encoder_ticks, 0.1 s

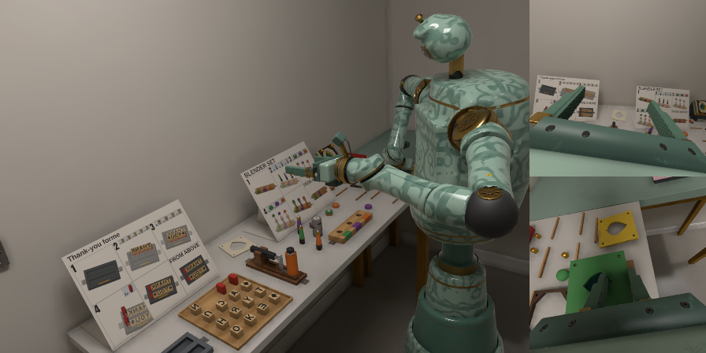R joints 16 91 -85 117 61 -93 23, 67 -588 67, -32 -64 -70, -90 44 0, 35. L joints 52 77 -56 136 14 -23 -108, 466 193 434, 79 -60 -7, -61 -79 -11, 110. Torso joints 470. Base. Camera 393 1269 837, 16 -92 -37, -98 -12 -12
2236,3081,1084,3376,2741,992,2312,35,2638,2928,1412,3595,2204,1790,817,110,470,0,0,2048

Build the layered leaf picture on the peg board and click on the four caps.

2231,3061,1082,3352,2733,1000,2311,33,2638,2928,1412,3596,2205,1789,817,110,470,0,0,2048
